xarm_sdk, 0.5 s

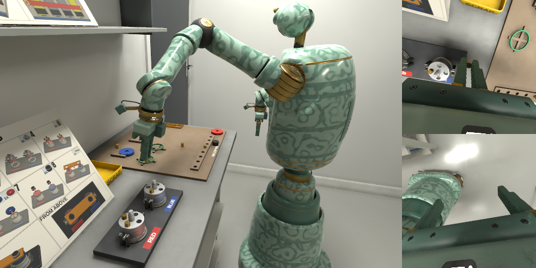R 286 -295 767, 0 0 -100, 28 -96 0, 110. L 379 598 972, 18 4 -98, 25 -97 0, 10. Base. Camera -87 1119 1331, 43 -81 -39, -88 -48 3
right.set_servo_cartesian([286.1, -295.1, 767.3, 179.8, 0.0, 16.0])
right.set_gripper_position(850)
left.set_servo_cartesian([378.6, 598.3, 971.7, 179.8, -10.4, 14.5])
left.set_gripper_position(81)
base.move(0.0, 0.0, 0.0)

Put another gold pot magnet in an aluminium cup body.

right.set_servo_cartesian([285.9, -294.9, 767.4, 179.8, 0.0, 16.0])
left.set_servo_cartesian([326.3, 656.4, 947.2, 180.0, -9.9, 14.6])
left.set_gripper_position(0)
